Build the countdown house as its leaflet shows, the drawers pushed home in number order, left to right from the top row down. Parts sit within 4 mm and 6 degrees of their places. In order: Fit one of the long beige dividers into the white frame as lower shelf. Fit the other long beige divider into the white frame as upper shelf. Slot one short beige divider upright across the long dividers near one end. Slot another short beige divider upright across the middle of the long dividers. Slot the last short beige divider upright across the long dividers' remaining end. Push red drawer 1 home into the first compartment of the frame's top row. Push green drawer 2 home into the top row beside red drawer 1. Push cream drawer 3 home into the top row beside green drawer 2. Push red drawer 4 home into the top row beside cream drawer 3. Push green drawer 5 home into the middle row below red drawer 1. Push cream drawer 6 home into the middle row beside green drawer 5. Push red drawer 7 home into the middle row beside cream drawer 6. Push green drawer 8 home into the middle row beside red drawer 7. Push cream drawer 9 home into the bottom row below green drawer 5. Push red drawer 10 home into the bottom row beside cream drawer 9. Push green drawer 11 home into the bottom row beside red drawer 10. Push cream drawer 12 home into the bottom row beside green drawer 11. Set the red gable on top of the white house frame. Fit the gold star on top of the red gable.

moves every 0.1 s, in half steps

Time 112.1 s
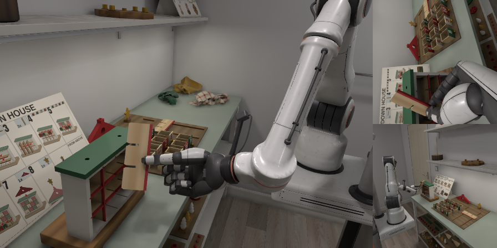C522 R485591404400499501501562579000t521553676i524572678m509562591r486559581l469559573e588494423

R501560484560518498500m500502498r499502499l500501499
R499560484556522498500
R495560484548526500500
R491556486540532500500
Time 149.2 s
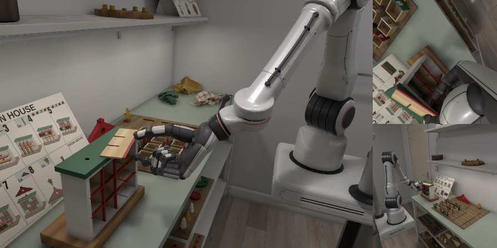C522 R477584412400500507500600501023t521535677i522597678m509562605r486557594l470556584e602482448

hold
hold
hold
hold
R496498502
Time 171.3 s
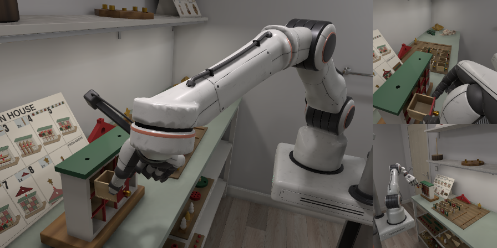C522 R473590383453586518535499594026t520533676i521597678m509564589r485561579l469559572e568515410

hold
hold
hold
R500498502
hold
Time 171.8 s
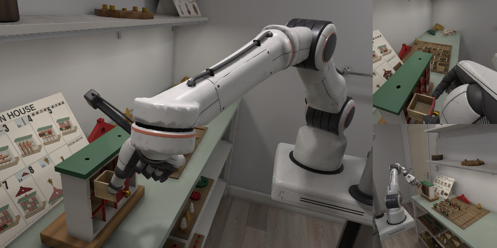C522 R472589383452586518535500594026t520533676i521597678m509564589r485561579l469559572e568515410

hold
hold
R500500504498500502500
R496500504496500504500
R492500504494500504500
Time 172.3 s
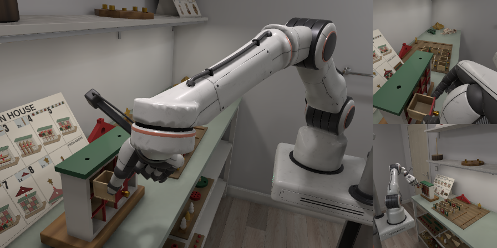C522 R472590383451586517535501594026t520533676i521597678m509564589r485561579l469559572e568514410

R488498504
R480498509
R474500511
R469502515
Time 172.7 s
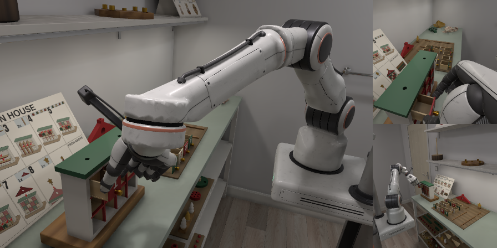C522 R467590384451586516535503594026t520533676i521597678m509564589r485561579l469559572e566516411

R465500515
R471500513
R480498509
R492498504
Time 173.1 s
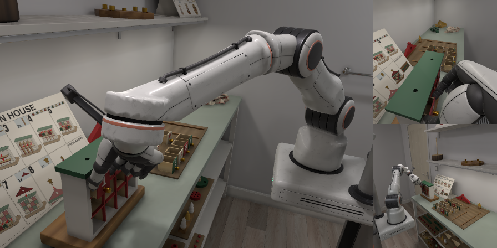C522 R461591387451586516535503594026t520533676i521597678m509564589r485561579l469559572e562520411

hold
hold
hold
hold
R502498502t501511498i501489498
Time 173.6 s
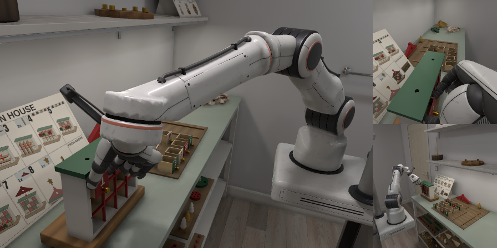C522 R460591387450585515535503594026t520533676i521597678m509564589r485561579l469559572e562520411

R502500502t500504499i500496499
Rt500499500i500501500
R506498502t500499500
R508500500t500498500i500502500
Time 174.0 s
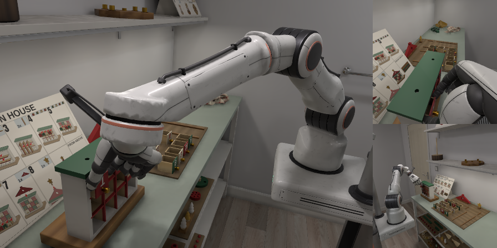C522 R460591387450585515535503594029t520532677i521599678m509564589r485561579l469559572e562520411

R512500498t500498500i500502500
R522500497500500498500t500496500i500504500
R530498501500500496500t500497500i500504500m500499502r500499501l500499501
R529502515500500494500t500499500m500499507r500498506l501498505
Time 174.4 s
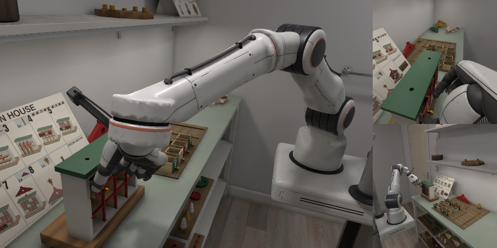C522 R464591386451586515535503594034t520528677i521603678m509564589r485561579l468559572e564517411

R521506529500500494500t501500500m500497510r500498505l501498504
R511506532500500494500t501501500m500498511r500498509l501498508
R505502524502500494500m500500508r500500506l501499505
R495500514m500500506r500500505l501500505
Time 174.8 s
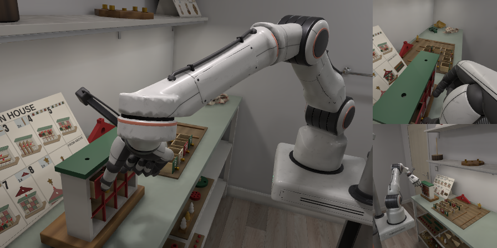C522 R467593391454588515534502594033t521529676i521604678m509561600r486558587l469556579e565513414

R486500511500502498500r500500503l501500502
R482500509m500500503r500500503l500500502
R482500509l500500502
R486496507r500499502l501500502
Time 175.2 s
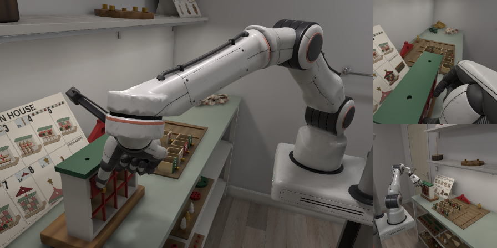C522 R463593393456589516535501594033t521529676i521604678m509562605r486558592l469556583e562516414

R492496506l501499501
R498498504l501499501
hold
hold
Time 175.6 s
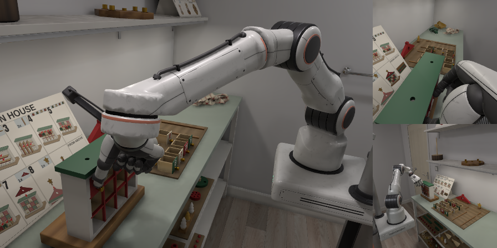C522 R462593394456588516535501594032t520529676i521604678m509562605r486557594l470555585e562517414

R508498500
R516498497t501500500
R534498497
R546500502
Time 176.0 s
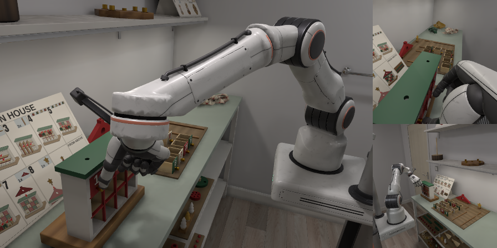C522 R466593393456588516535501594033t521529676i521604678m509562605r486557594l470555585e564514415

R549502528
R548506560500498500500
R542508586
R534510601
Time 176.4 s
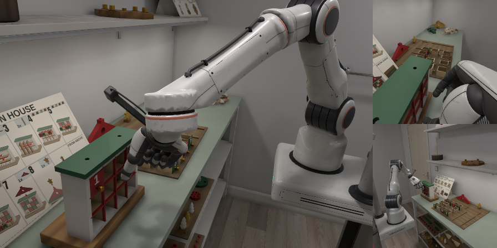C522 R475595407455588515534501594032t521529676i521604678m509562605r486557594l470555585e572502422

R528512607
R529512613
R527510613502500498500
R525510613
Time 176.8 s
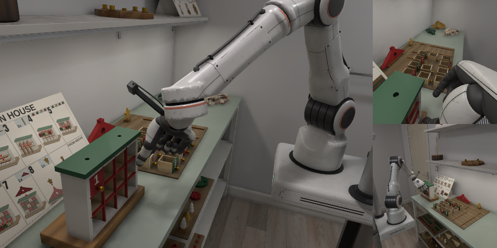C522 R481598431455588514533501594032t521529676i521604678m509562605r486557594l470555585e579493434

R519512611502500498500
R511512612
R503510612
R499510614
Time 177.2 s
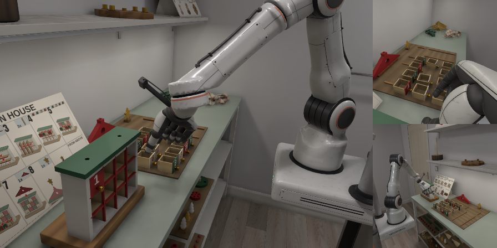C522 R483601455455588514532501595032t521529676i521604678m509562605r486557594l470555585e583488444

R495512616502500500500
R493512614
R493510616502500500500
R493510614
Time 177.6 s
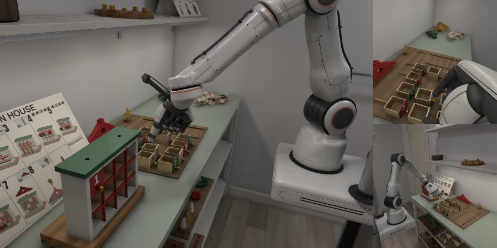C522 R481605480455589513531501595032t521529676i521604678m509562605r486557594l470555585e584487452

R491510614
R491512614
R491512614502500500500
R491512616
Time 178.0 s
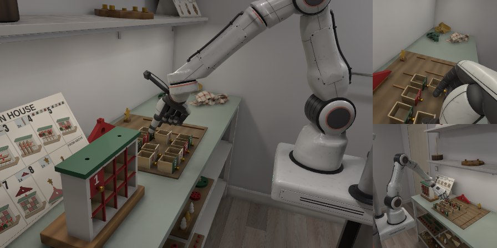C522 R479608504456589513531502595032t521529676i521604678m509562605r486557594l470555585e582487460

R491512614
R493514612504500502500
R492518608
R492520598
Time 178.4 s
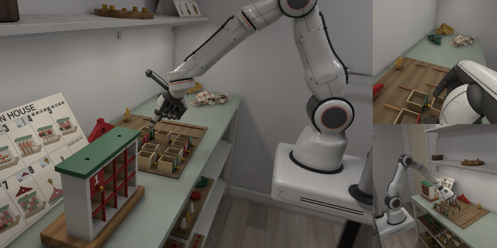C522 R477612528455589513530501595032t521529676i521604678m509562605r486557594l470555585e577490468

R495528574502500500500
R496532554
R497522526
R498512510
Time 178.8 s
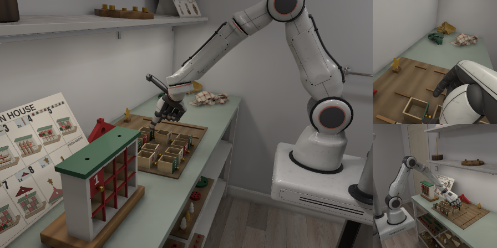C522 R476618537456589513530501595032t521529676i521604678m509562605r486557594l470555585e572493473

R500504502
hold
R500498502502500500500
hold
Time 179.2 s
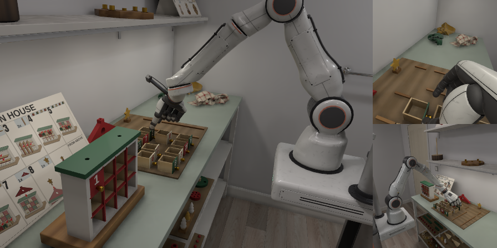C522 R476619537456588514530500595032t521529676i521604678m509562605r486557594l470555585e572494474

R500500500
R502508500
R502518500
R500530500502502502500
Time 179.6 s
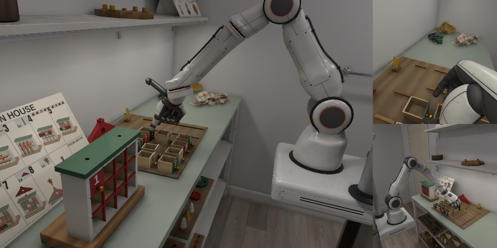C522 R476622537456588514530500595032t521529676i521604678m509562605r486557594l470555585e570495474

R496536500
R492528500
R488514502
R488504504
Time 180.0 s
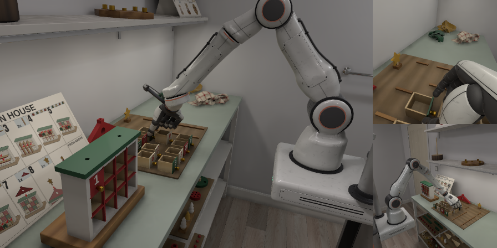C522 R473627538455588515531499595032t521529676i521604678m509562605r486557594l470555585e565498475

R492500504
R496498502
hold
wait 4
R504498498
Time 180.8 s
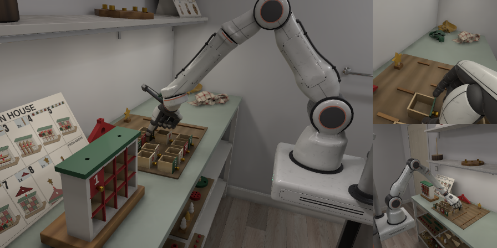C522 R472627538455588515531499595032t521529676i521604678m509562605r486557594l470555585e564499475

hold
hold
hold
Rt500505500i500495500
hold
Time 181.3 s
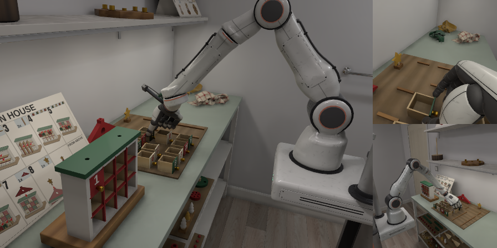C522 R473627538455588515531499595031t521530676i521604678m509562605r486557594l470555585e564499475

Ri500495500
Rt500504500i500495500
Rt500502500i500497500
Rt501507498i501492498m500500497r500500497l500501498
Rt501513497i502486497m500499495r500500496l501500496
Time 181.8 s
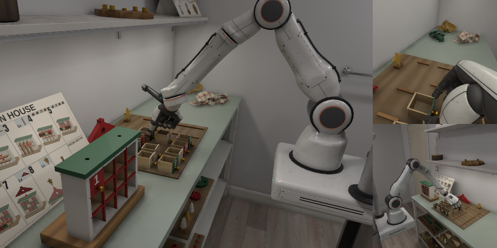C522 R473627538455588515531499595025t521534677i521599678m509562605r486557593l470555584e564499475

Rt501514497i502486497r500500496l501501496
R500496500t501515497i502486497m500500495r500500496l501501496
R498496500m500500495r500500496l501501496
R496490502i501486497r500501496
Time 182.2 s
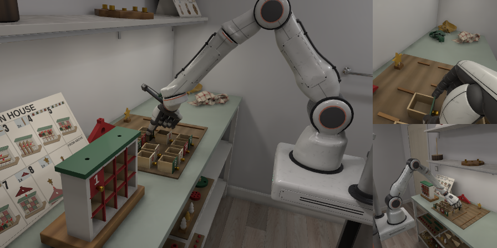C522 R472627538455588515531499595024t521534676i522598678m509561597r486557587l470557578e564499475

R494478502m500500496r500501496l500501497
R496460502m500500496r500501496l500501497
R500446500
R506440488m500501496r500501496l500501497
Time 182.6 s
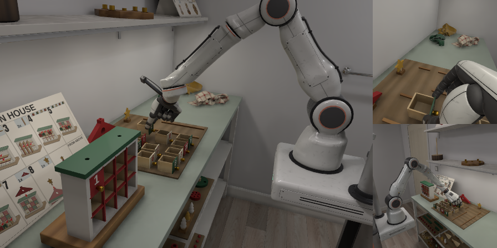C522 R471618538455588515531499595024t521534676i521598678m509561593r486558583l470558575e568496474

R509442468
R514452441
R519464419500502502500m500502498r499502499l500501499
R524476405
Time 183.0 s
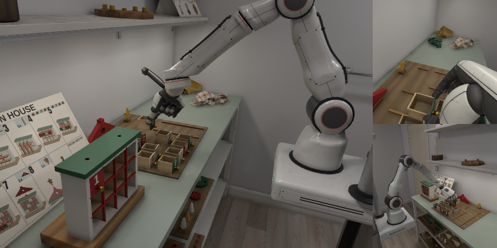C522 R474608524454587516532499595025t521534676i521598678m509563590r486559580l469559573e576491468

R524480397
R524484399
R526484395500500500500
R526486397
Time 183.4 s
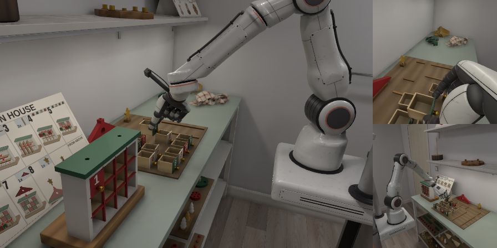C522 R479605504454587517532499595025t521534676i521598678m509564589r486560580l469560572e582487460

R526486395498500500500
R526486397
R526486395498500500500
R526486395
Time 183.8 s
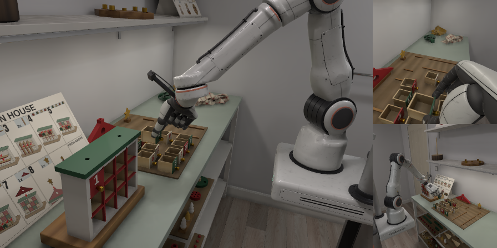C522 R485601478453587518533499594025t521534676i521598678m509564589r486560580l469560572e587485453

R524486397
R524486397498500500500
R524486395
R522486397
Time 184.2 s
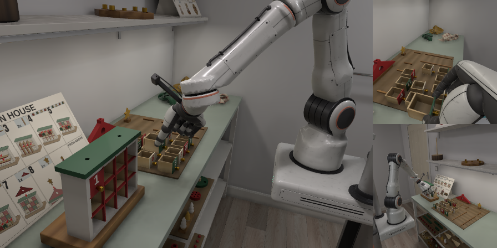C522 R490598456453587518534499594025t521534676i521598678m509564589r486560580l469560572e589485447

R522486393498500500500
R516486395
R508486396
R496486396498500502500
